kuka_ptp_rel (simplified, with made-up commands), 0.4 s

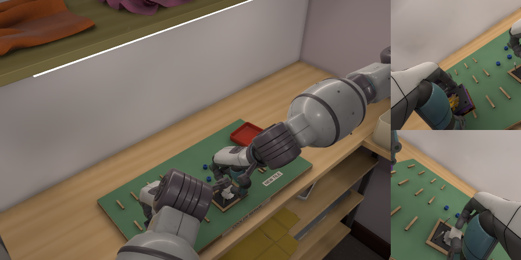R joints 87 36 -94 121 27 -84 90, 604 -5 54, 2 0 -100, 100 1 2, 10, tips 24 35 134, 27 77 136, 9 55 82. L joints 46 53 -39 130 29 -82 54, 589 217 100, 1 -1 -100, -100 1 -1, 49, tips 22 -24 153, 33 -93 155, 9 -93 155. Torso joints 502. Base. Camera 135 471 799, 61 -48 -63, -64 -77 -3

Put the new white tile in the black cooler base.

R: PTP_REL {A1 -1.07, A2 -0.18, A3 -0.45, A4 -0.92, A5 -1.29, A6 0.83, A7 0.17}
R: GRIP(0.0)
L: GRIP(34.0)
